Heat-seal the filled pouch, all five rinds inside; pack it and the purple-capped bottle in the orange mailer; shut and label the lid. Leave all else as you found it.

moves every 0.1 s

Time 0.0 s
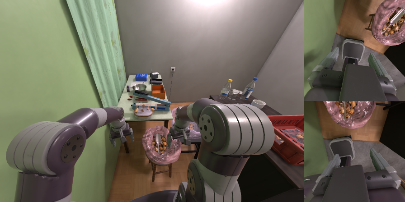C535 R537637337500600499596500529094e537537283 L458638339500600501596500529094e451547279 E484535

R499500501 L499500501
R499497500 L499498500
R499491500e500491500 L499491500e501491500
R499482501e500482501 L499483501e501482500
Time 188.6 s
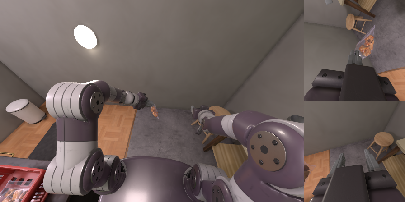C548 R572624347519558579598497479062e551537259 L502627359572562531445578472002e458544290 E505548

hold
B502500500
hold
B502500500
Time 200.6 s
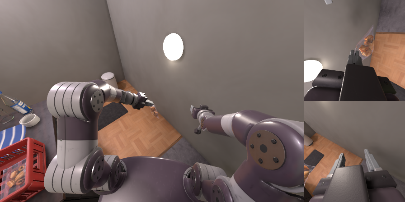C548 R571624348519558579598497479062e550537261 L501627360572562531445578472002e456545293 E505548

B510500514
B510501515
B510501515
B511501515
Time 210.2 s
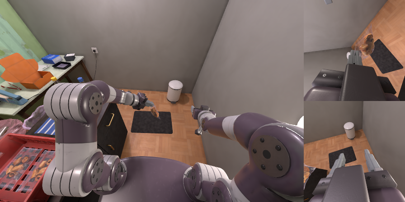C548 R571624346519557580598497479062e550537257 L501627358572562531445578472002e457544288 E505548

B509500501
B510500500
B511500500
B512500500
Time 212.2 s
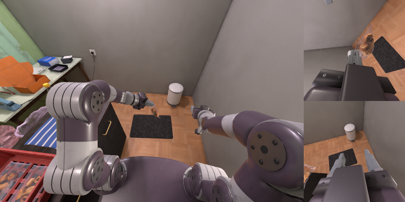C548 R572625347519558579598497479062e551537259 L502627359572562531445578472002e458544290 E505548

B502500500
hold
B501500500
hold
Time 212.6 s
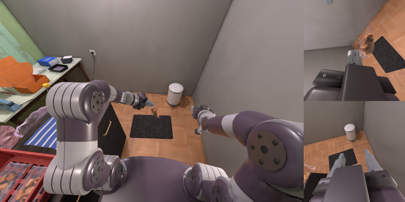C548 R572624347519558579598497479062e551537259 L502627359572562531445578472002e458544290 E505548

hold
B501500500
hold
B502500500
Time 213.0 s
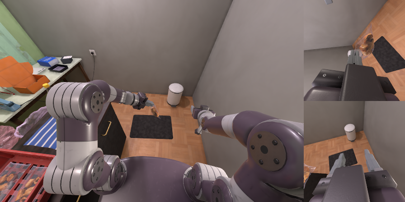C548 R572624347519558579598497479062e551537259 L502627359572562531445578472002e458544290 E505548

B502500500
B503500500
B503500500
B504500500
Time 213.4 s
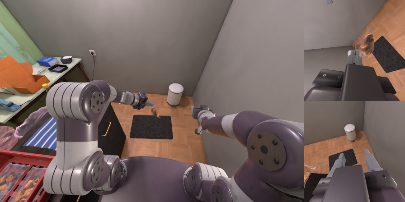C548 R572624347519558579598497479062e551537259 L502627359572562531445578472002e458544290 E505548

B504500500
B504500500
B504500500
B504500500
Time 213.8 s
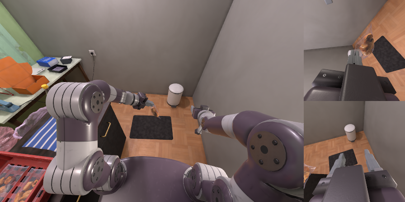C548 R572624347519558579598497479062e551537259 L502627359572562531445578472002e458544290 E505548

B504500500
B504500500
B505500500
B506500500
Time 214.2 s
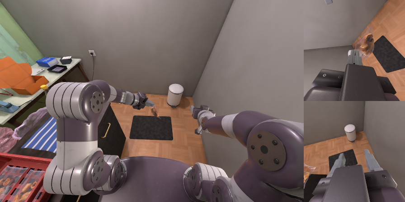C548 R572624347519558579598497479062e551537259 L502627359572562531445578472002e458544290 E505548

B506500500
B505500500
B505500500
B506500500
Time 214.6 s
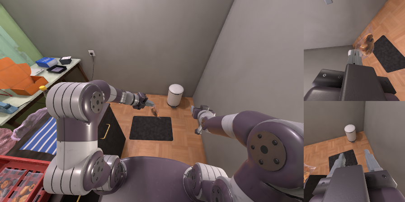C548 R572624347519558579598497479062e551537259 L502627359572562531445578472002e458544290 E505548

B506500500
B506500500
B505500500
B505500500
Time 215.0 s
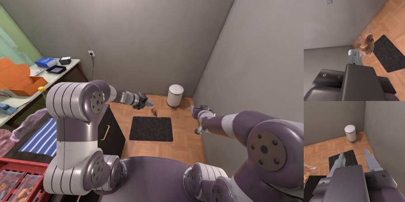C548 R572625347519558579598497479062e551537259 L502627359572562531445578472002e458544290 E505548

B506500500
B506500500
B505500500
B505500500
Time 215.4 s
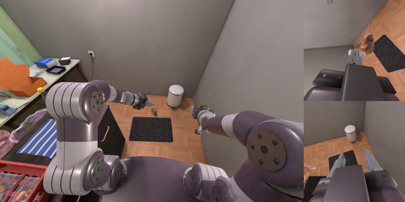C548 R572625347519558579598497479062e551537259 L502627359572562531445578472002e458544290 E505548

B505500500
B505500500
B505500500
B505500500
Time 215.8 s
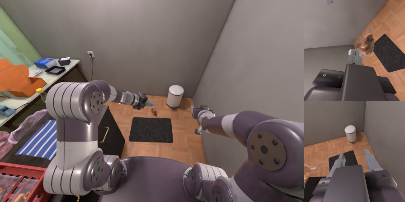C548 R572624347519558579598497479062e551537260 L502627359572562531445578472002e458544290 E505548

B504500500
B504500500
B504500500
B504500500
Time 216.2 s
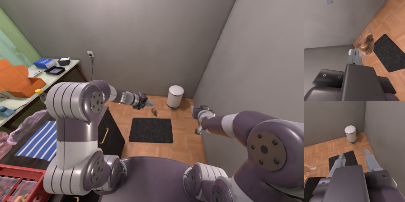C548 R572624347519558579598497479062e551537259 L502627359572562531445578472002e458544290 E505548

hold
B502500500
B502500500
B503500500
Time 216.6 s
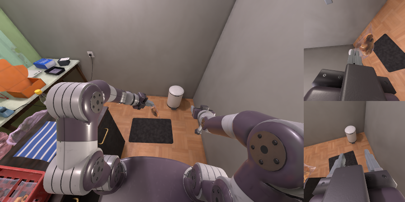C548 R572624347519558579598497479062e551537259 L502627359572562531445578472002e458544290 E505548

hold
hold
B501500500
hold
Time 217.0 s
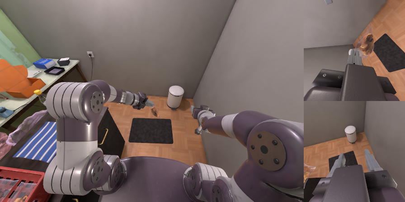C548 R572624347519558579598497479062e551537259 L502627359572562531445578472002e458544290 E505548

B503500500
B513500500
B529500500
B543500500
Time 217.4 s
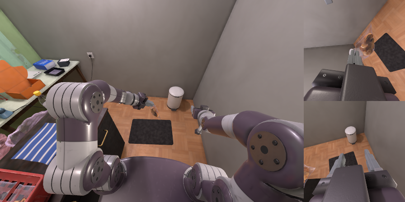C548 R572624348519557580598497479062e552537262 L502626360572562532445579473002e458544293 E505548

B551500500
B553500500
B548500500
B535500500
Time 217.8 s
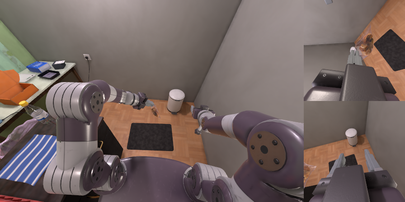C548 R572625347519558579598497479062e552537260 L502627359572562531445578472002e458544291 E505548

B518500500
hold
B500500500
B501500500
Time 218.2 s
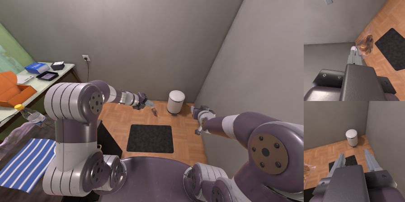C548 R572624346519557580598497479062e551537259 L502626358572562531445579472002e458544290 E505548

B503500500
B505500500
B506500500
B507500500
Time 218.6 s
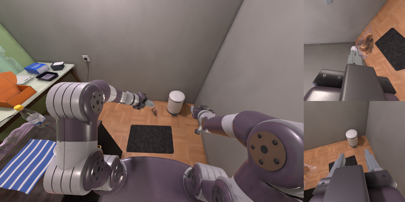C548 R572625347519558579598497479062e551537259 L502627359572562531445578472002e458544290 E505548

B507500500
B508500500
B509500500
B509500500
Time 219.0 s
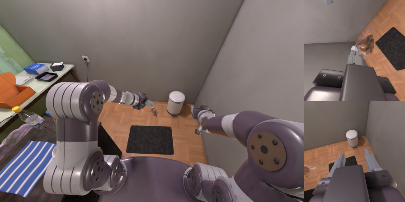C548 R572624347519558579598497479062e551537259 L502627359572562531445578472002e458544290 E505548

B510500500
B510500500
B511500500
B511500500
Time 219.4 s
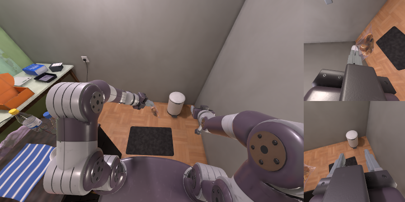C548 R572624347519558579598497479062e551537259 L502627359572562531445578472002e458544290 E505548

B511500500
B511500500
B511500500
B511500500
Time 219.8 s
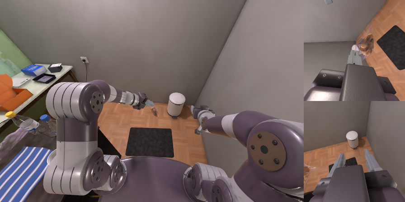C548 R572624347519558579598497479062e551537259 L502627359572562531445578472002e458544290 E505548

B511500500
B510500500
B510500500
B509500500
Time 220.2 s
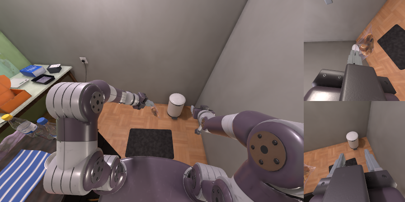C548 R572624347519558579598497479062e551537259 L502627359572562531445578472002e458544290 E505548

B509500500
B508500500
B507500500
B506500500
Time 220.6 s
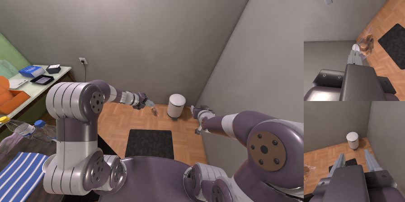C548 R572625347519558579598497479062e551537259 L502627359572562531445578472002e458544290 E505548

B505500500
B504500500
B503500500
hold
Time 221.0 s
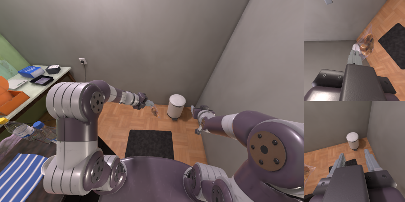C548 R572624347519558579598497479062e551537259 L502627359572562531445578472002e458544290 E505548

hold
hold
B501500500
hold
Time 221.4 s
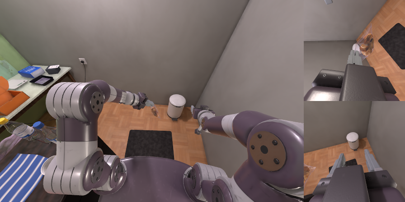C548 R572624347519558579598497479062e551537259 L502627359572562531445578472002e458544290 E505548

B502500499
hold
B502500500
B502500501
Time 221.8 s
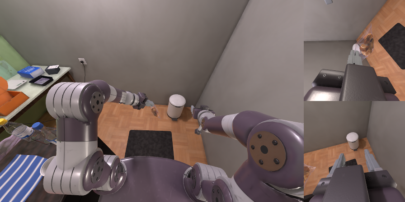C548 R572624347519558579598497479062e551537259 L502627359572562531445578472002e458544290 E505548

B503500500
B503500500
B504500500
B504500500
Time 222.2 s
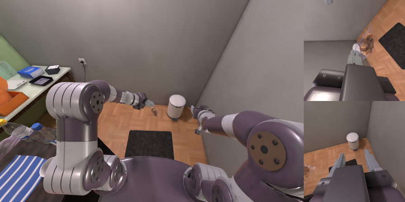C548 R572624347519558579598497479062e551537259 L502627359572562531445578472002e458544290 E505548

B504500500
B504500500
B504500500
B505500500
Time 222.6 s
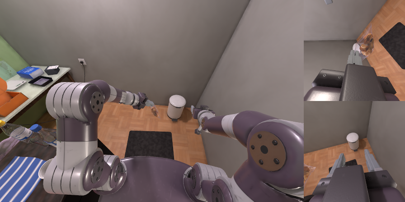C548 R572624347519558579598497479062e551537259 L502627359572562531445578472002e458544290 E505548

B505500500
B505500500
B505500500
B506500500
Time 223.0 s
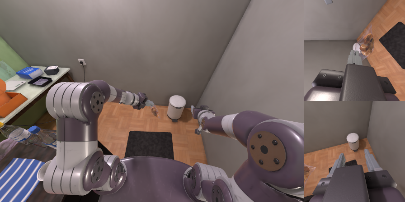C548 R572624347519558579598497479062e551537259 L502627359572562531445578472002e458544290 E505548

B506500500
B505500500
B505500500
B506500500
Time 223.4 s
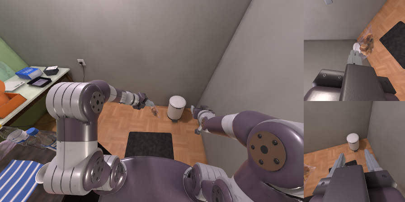C548 R572624347519558579598497479062e551537259 L502627359572562531445578472002e458544290 E505548

B506500500
B506500500
B506500500
B506500500
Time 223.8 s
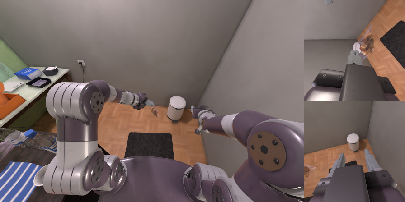C548 R572624347519558579598497479062e551537259 L502627359572562531445578472002e458544290 E505548

B505500500
B505500500
B505500500
B505500500
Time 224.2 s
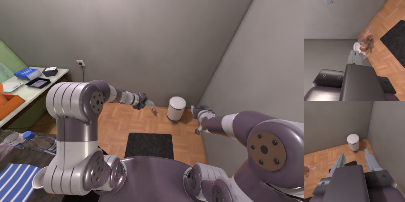C548 R572624347519558579598497479062e551537259 L502627359572562531445578472002e458544290 E505548

B505500500
B505500500
B504500500
B504500500
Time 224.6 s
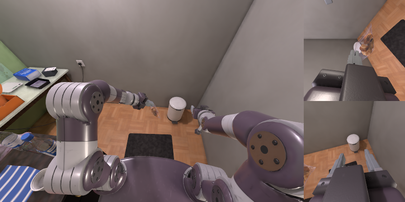C548 R572624347519558579598497479062e551537259 L502627359572562531445578472002e458544290 E505548

B504500500
B504500500
B503500500
B503500500
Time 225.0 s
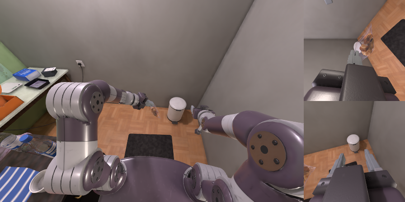C548 R572625347519558579598497479062e551537259 L502627359572562531445578472002e458544290 E505548

hold
B502500500
hold
B502500500
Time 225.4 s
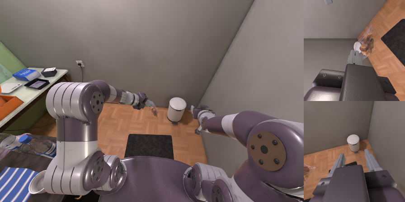C548 R572624347519558579598497479062e551537259 L502627359572562531445578472002e458544290 E505548

hold
hold
B501500500
B508500500
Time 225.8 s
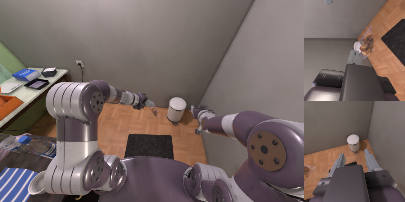C548 R572624347519558579598497479062e551537259 L502627359572562531445578472002e458544290 E505548

B522500500
B538500500
B550500500
B554500500
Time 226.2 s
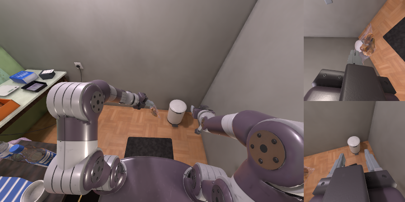C548 R572624348519558580598497479062e552537261 L502627360572562531445578472002e458544292 E505548

B551500500
B543499498
B527500501
B510500501
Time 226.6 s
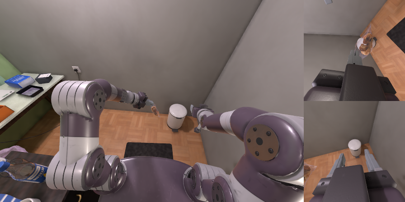C547 R572624352519557580598496479062e554538269 L502627364572562531445579472002e459546300 E505548

B502500500
B500500500
B500500500
B502500500
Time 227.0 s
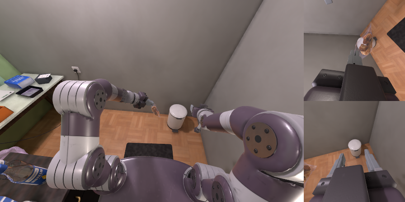C547 R572624353519557580598497479062e553538271 L502626364572562532445579473002e458546301 E505548

B505500500
B506500500
B507500500
B507500500
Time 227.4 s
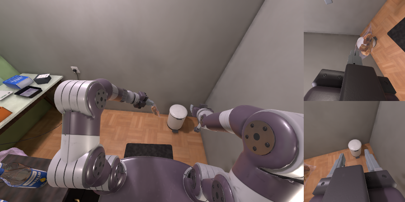C547 R572625352519558579598497479062e553538270 L502627364572562531445578472002e458547300 E505548

B508500500
B509500500
B510500500
B511500500
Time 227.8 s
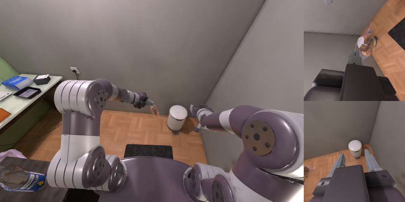C547 R572625353519558579598497479062e553538270 L502627364572562531445578472002e458547300 E505548

B511500500
B511500500
B511500500
B511500500
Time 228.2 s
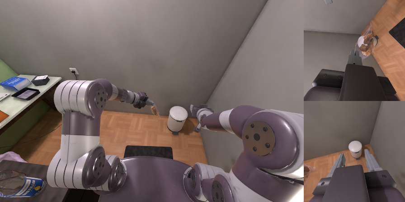C547 R572625352519558580598497479062e553538270 L502627364572562531445578472002e458547300 E505548

B511500500
B511500500
B511500500
B511500500
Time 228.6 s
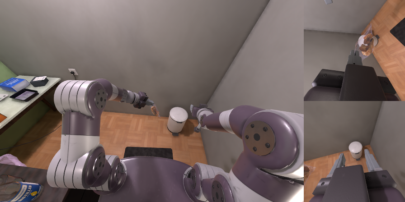C547 R572625352519558579598497479062e553538270 L502627364572562531445578472002e458547300 E505548

B510500500
B509500500
B509500500
B508500500
